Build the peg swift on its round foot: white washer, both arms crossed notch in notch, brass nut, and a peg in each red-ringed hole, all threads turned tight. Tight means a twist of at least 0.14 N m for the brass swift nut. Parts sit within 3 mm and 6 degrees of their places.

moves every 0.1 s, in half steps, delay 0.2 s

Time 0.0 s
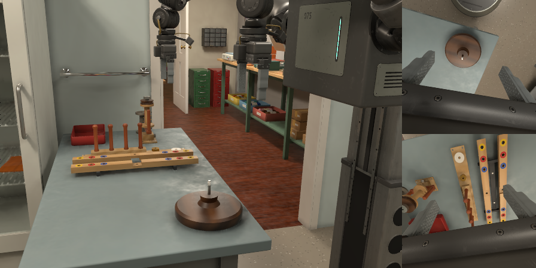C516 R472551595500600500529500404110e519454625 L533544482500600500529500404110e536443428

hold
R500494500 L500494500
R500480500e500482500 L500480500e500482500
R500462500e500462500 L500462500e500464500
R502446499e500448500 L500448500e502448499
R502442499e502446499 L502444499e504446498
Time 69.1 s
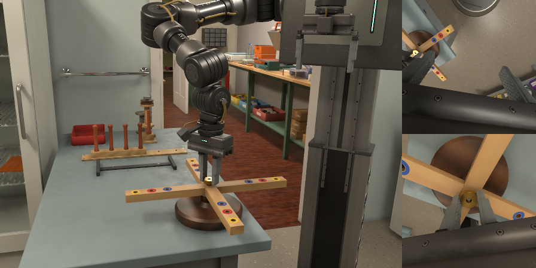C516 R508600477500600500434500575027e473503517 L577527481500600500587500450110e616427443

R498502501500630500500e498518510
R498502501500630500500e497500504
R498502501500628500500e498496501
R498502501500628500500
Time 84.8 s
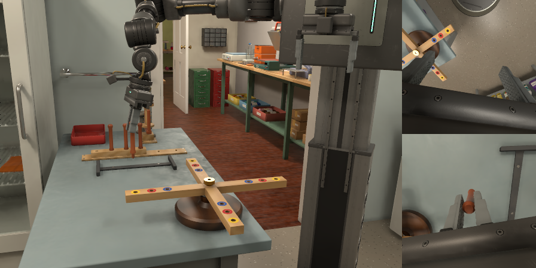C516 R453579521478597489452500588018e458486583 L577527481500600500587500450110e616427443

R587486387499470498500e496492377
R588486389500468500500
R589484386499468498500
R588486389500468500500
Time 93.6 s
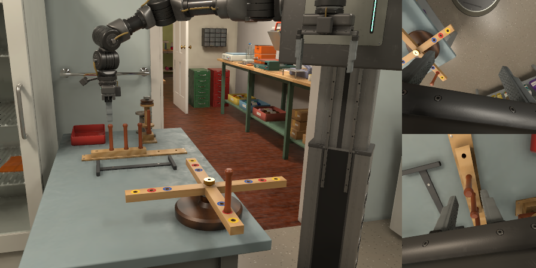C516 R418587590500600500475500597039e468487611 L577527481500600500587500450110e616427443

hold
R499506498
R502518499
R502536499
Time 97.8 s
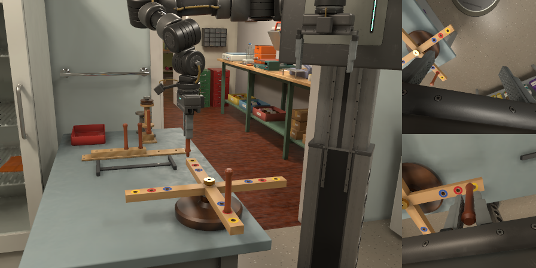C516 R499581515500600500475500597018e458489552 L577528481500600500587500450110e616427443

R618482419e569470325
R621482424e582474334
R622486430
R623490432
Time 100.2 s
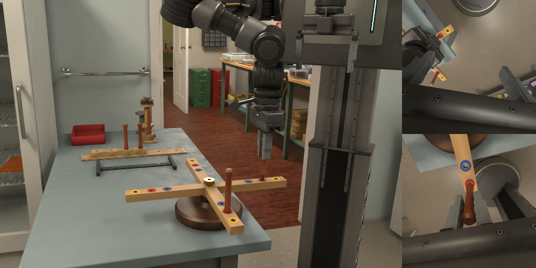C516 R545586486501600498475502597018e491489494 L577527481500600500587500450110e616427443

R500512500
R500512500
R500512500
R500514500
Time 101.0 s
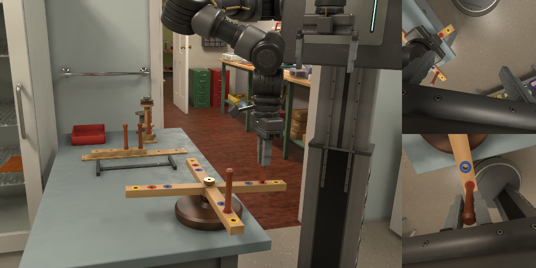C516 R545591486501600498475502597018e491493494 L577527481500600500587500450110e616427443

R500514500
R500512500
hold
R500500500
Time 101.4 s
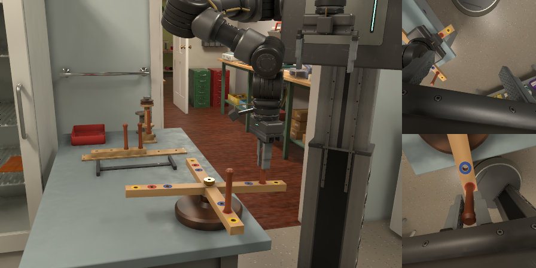C516 R545592485500600498475502597018e492494494 L577527481500600500587500450110e616427443

hold
hold
hold
hold
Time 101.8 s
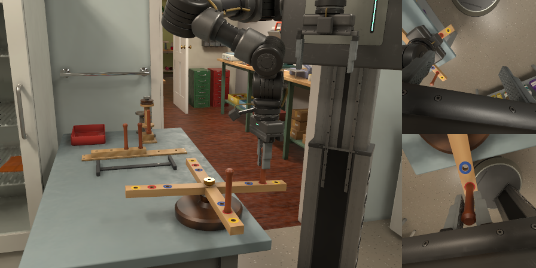C516 R545592485501600498475502597018e492494494 L577528481500600500587500450110e616427443

hold
R498494501
R498488501
hold
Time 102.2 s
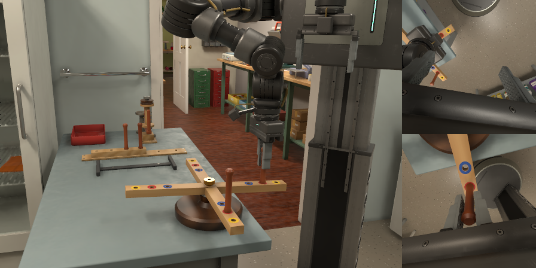C516 R545592486501600498475502597018e491494494 L577527481500600500587500450110e616427443

R500494500500500500518
hold
hold
hold
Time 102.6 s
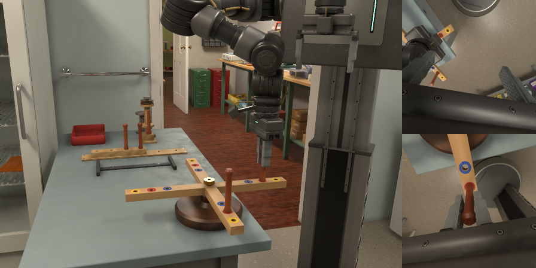C516 R545591486501600498475502597028e491493494 L577527481500600500587500450110e616427443

R500498500
R500486500
R500466500
R496430502
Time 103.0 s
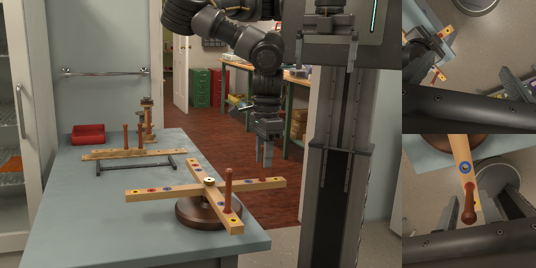C516 R545590486501600498475502597036e491492494 L577527481500600500587500450110e616427443

R487402504500500500503
R457396513
R421414521
R390450530e414448601
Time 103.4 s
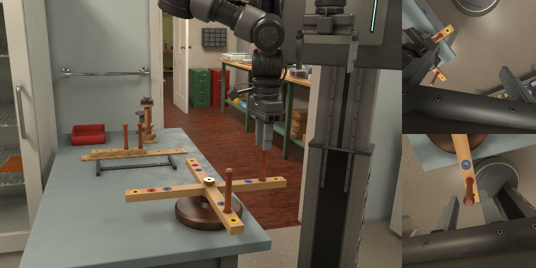C516 R542574486501600498475502597038e487479497 L577527481500600500587500450110e616427443

R371482538e410474619
R369506546
R371512551
R377514563501500502500
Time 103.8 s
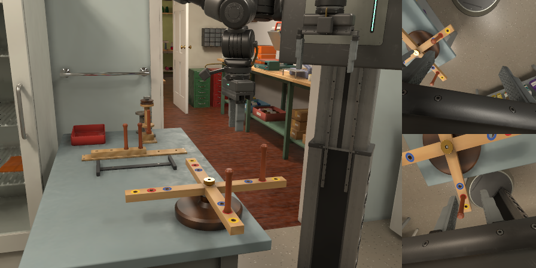C516 R520568493501600498475502597039e471472519 L577527481500600500587500450110e616427443

R385512573
R393512585
R396514592e470510651
R402514598
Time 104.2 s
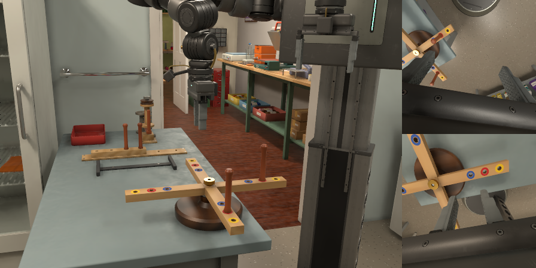C516 R497570506501600499475502597039e459475547 L577527481500600500587500450110e616427443

R405514601
R410512606
R413514608
R415514612503500501500
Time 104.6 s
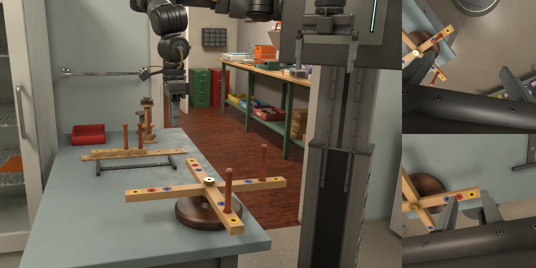C516 R479573525501600498475502597039e457479577 L577527481500600500587500450110e616427443

R419514612
R419512612
R422512613
R420512614
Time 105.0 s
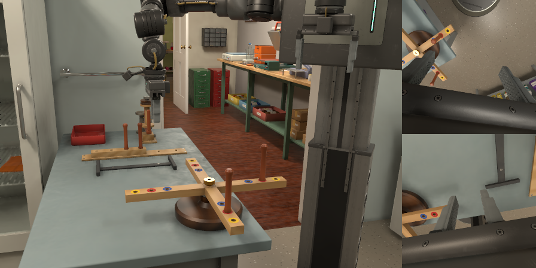C516 R463576547501600499475501597039e464484603 L577527481500600500587500450110e616427443

R422514613
R420512614
R421514615
R423514610
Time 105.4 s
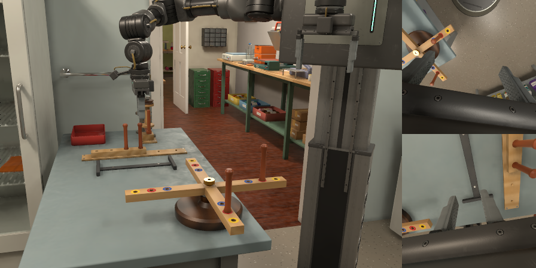C516 R448578569501600499475501597039e473488620 L577527481500600500587500450110e616427443

R428520603502500504500
R438526582
R453532564
R472532534
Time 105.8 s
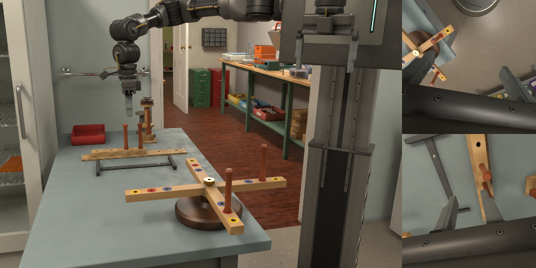C516 R435582589500600499475501597039e477488625 L577527481500600500587500450110e616427443

R489526514
R498516501
hold
R499500498500500500500
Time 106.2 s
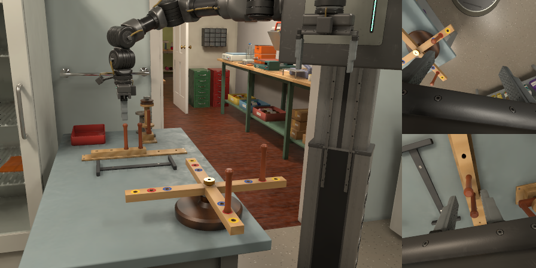C516 R432587594500600500475500597039e476488624 L577527481500600500587500450110e616427443

hold
R500500500
R502508499
R502518499
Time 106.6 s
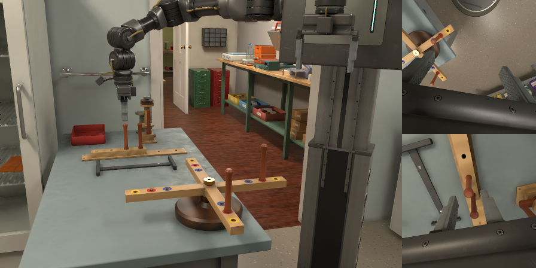C516 R431587593500600500475500597039e475488623 L577527481500600500587500450110e616427443

R502536499
R500552500
R500564500e472494462
R502564499
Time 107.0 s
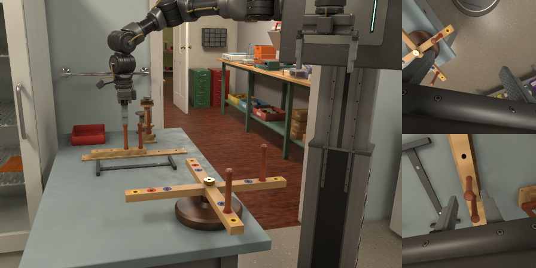C516 R432593593500600500475500597039e474488621 L577527481500600500587500450110e616427443

R502554499
R500538500
R500522500
hold
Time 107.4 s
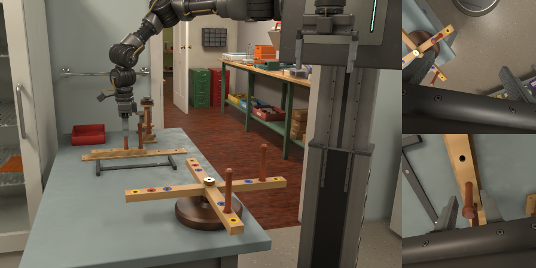C516 R432604593500600500475500597039e469488613 L577528481500600500587500450110e616427443

hold
hold
R500500500500500500461
hold
hold
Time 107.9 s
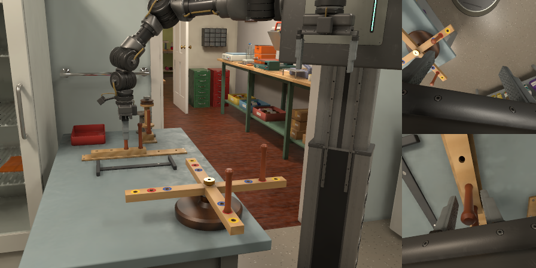C516 R432605593500600500475500597039e469488613 L577527481500600500587500450110e616427443

hold
hold
hold
R502490499
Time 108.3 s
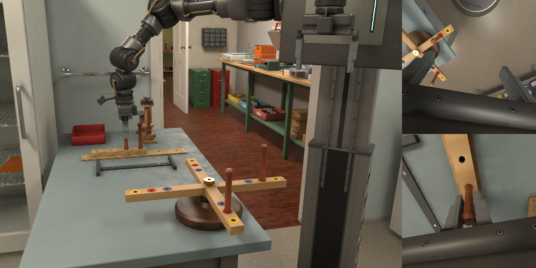C516 R432605593500600500475500597018e469488613 L577527481500600500587500450110e616427443

R502476499
R505456484
R512440461e510484520 Le500502500
R524438423
R534454398
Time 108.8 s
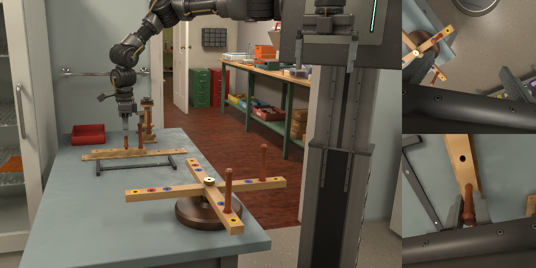C516 R432600592500600500475500597018e471487617 L577527481500600500587500450110e616427443

R539472373
R541484368
R543486367
R543486371
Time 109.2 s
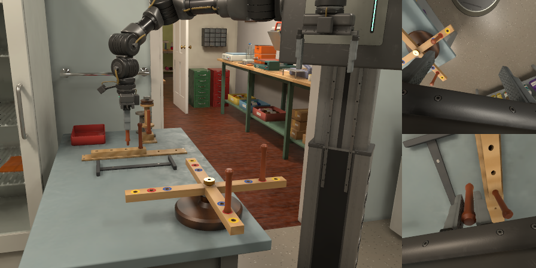C516 R439591572500600500475500597018e467487611 L577527481500600500587500450110e616427443

R545486370
R545486370e467506403
R544486369
R541486368
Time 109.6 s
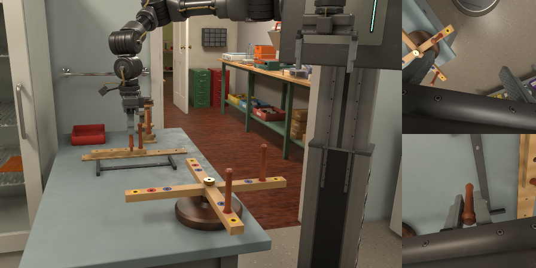C516 R447589547500600500475500597018e461489595 L577527481500600500587500450110e616427443

R542488369e480500380
R542486369
R542484369
R543484371
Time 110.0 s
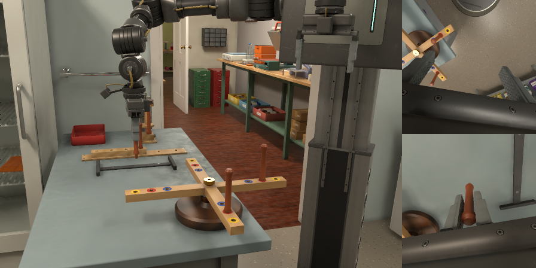C516 R454586522500600500475500597018e457489573 L577528481500600500587500450110e616427443

R543486371
R543486371
R542488374
R541488377
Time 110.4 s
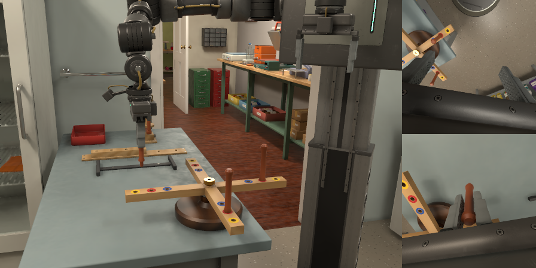C516 R462583497500600500475500597018e459489549 L577527481500600500587500450110e616427443

R537492390e538494392
R531496406
R521504431
R513512462
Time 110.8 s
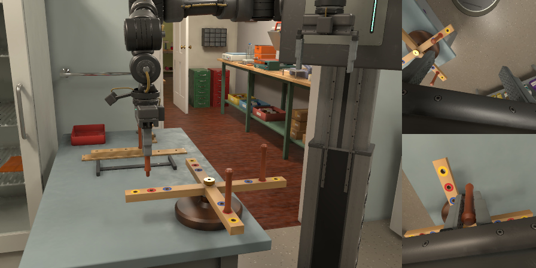C516 R470582475500600500475500597018e465489528 L577527481500600500587500450110e616427443

R504512482
hold
hold
hold
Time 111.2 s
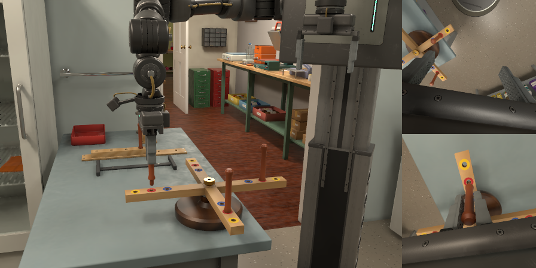C516 R472583467500600500475500597018e468490523 L577528481500600500587500450110e615427443

hold
hold
R500504500
R499508498
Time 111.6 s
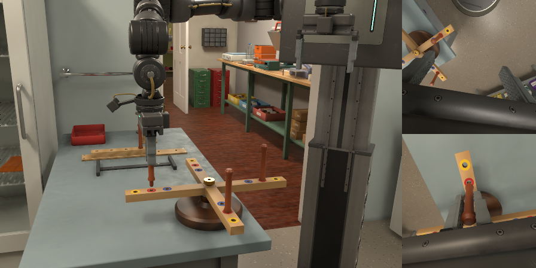C516 R472583467500600500475500597018e468490523 L577527481500600500587500450110e615427443

R499512498
R499512498
R502512499
R502512499
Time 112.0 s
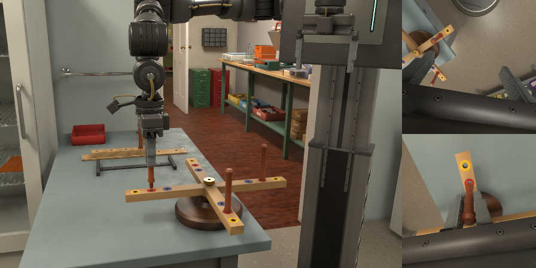C516 R472585467500600500475500597018e468491522 L577527481500600500587500450110e616427442

R501512502
R501512502
R500512500
R500512500
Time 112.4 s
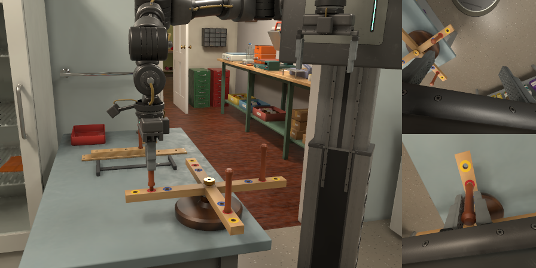C516 R472587467500600500475500597018e469493522 L577527481500600500587500450110e616427442

R500512500
R500512500
R500514500
R500516500
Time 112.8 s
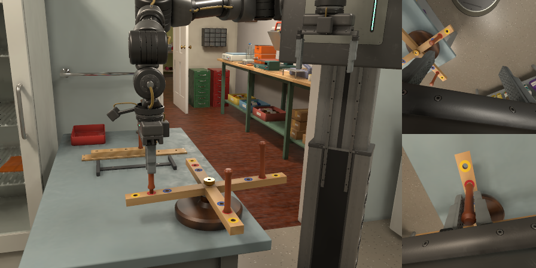C516 R472589467500600500475500597018e469494522 L577527481500600500587500450110e615427442

R500516500
R500516500
R500516500
R500516500
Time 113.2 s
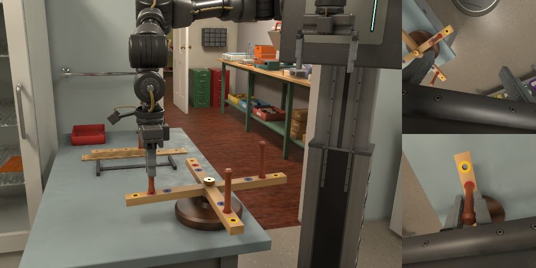C516 R472591467500600500475500597018e469495521 L577527481500600500587500450110e615427442

hold
hold
R500500500
hold
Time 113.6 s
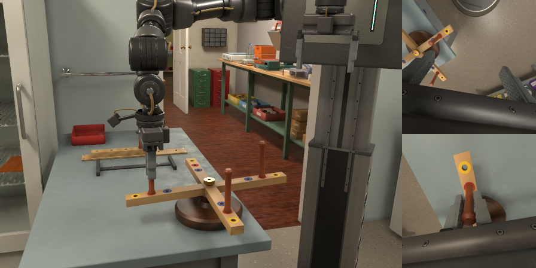C516 R472592467500600500475500597018e470496521 L577527481500600500587500450110e615427442

R498502501
hold
hold
hold
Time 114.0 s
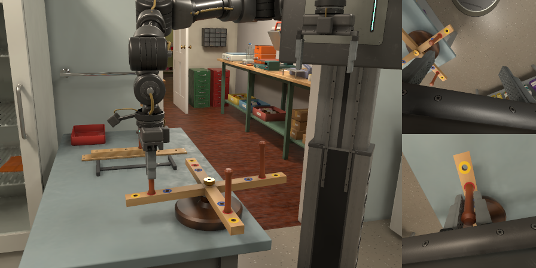C516 R472592467500600500475500597018e470496521 L577528481500600500587500450110e615427443

R501496502
R501490502
R501490502
R500494500500500500518
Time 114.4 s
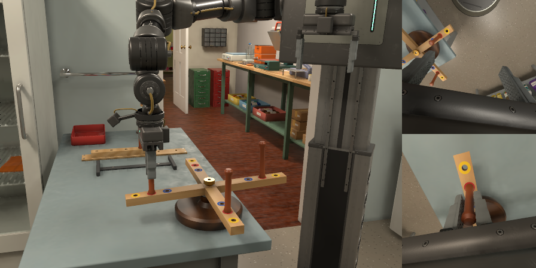C516 R472592467500600500475500597018e469495521 L577527481500600500587500450110e616427442

R500498500
hold
hold
R500498500
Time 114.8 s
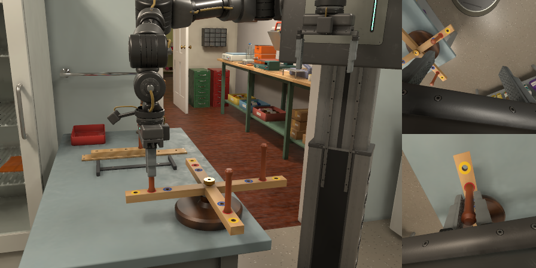C516 R472591467500600500475500597032e469495521 L577527481500600500587500450110e616427442

R500482500
R501460502
R499422507e487442513
R496396520500500500503e481412525
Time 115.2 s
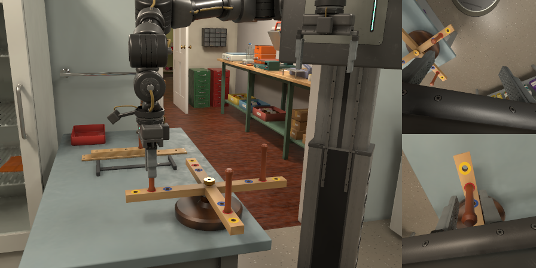C516 R472589467500600500475500597036e469493522 L577527481500600500587500450110e616427442

R487396555e470400557
R480420595e462422593
R473460630e459456619
R470494640e462492631
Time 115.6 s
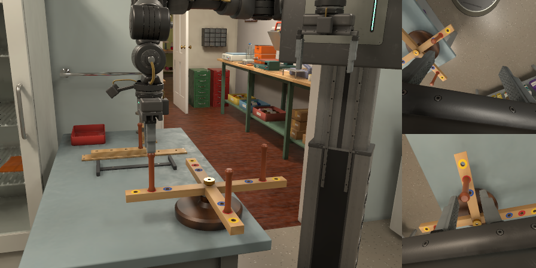C516 R471571473499600499475500597039e463477532 L577527480500600500587500450110e615427442

R466514647e469510639
R467518644e479516640
R471518644e488514642
R473518643
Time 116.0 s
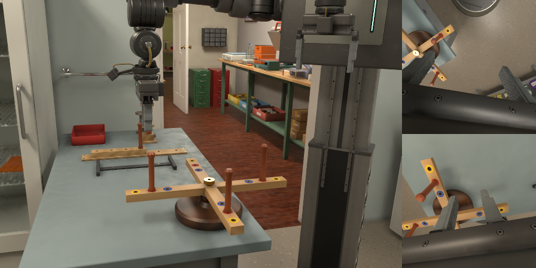C516 R465569500500600499475501597039e457476558 L577527481500600500587500450110e616427442

R471516644
R470518645
R467516644
R468518646
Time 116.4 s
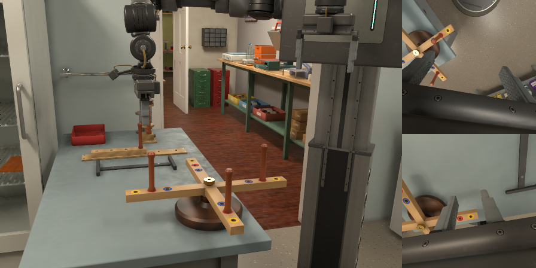C516 R460573527500600499475501597039e459480586 L577527481500600500587500450110e615426442

R469518643
R471516644e560530624
R470516642e563526614
R470518642e563514598
